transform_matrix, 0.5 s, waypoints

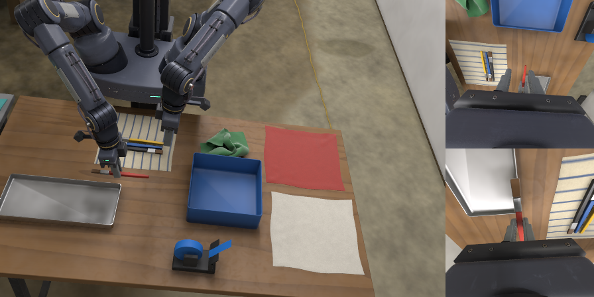R 502 -13 86, 5 17 -98, -100 0 -5, 13. L 474 136 238, 0 -7 -100, 100 -1 0, 36. Base. Camera 1449 208 1248, -68 7 -73, -4 99 12
right matrix: 0.005 -0.999 0.048 0.502 -0.985 0.003 0.174 -0.013 -0.174 -0.048 -0.984 0.086; gripper: 0.013
left matrix: 0.010 1.000 -0.004 0.474 0.998 -0.010 -0.069 0.136 -0.069 -0.003 -0.998 0.238; gripper: 0.036
base: 0.000 0.000 0.000

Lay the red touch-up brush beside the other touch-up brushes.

right matrix: 0.002 -1.000 -0.002 0.349 -0.985 -0.002 0.174 0.009 -0.174 0.001 -0.985 0.071; gripper: 0.009
left matrix: 0.010 1.000 -0.003 0.474 0.998 -0.010 -0.069 0.136 -0.069 -0.002 -0.998 0.238
